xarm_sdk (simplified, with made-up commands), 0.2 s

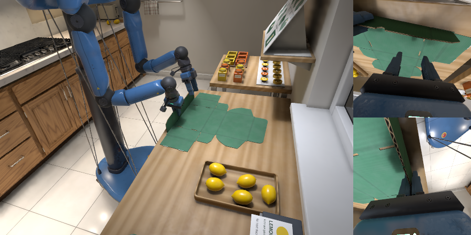R 397 -32 44, 4 34 -94, -99 14 1, 7. L 458 98 117, 32 -13 -94, 17 98 -7, 52. Base. Camera 742 -1033 728, -28 78 -56, 95 29 -6
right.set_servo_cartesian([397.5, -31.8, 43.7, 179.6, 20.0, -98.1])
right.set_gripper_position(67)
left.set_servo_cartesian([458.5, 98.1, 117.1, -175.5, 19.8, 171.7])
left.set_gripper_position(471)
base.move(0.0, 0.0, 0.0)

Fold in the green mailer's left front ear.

right.set_servo_cartesian([386.2, -30.3, 42.4, 178.9, 20.1, -98.5])
right.set_gripper_position(4)
left.set_servo_cartesian([440.5, 125.0, 131.8, -174.5, 20.5, 171.8])
left.set_gripper_position(175)
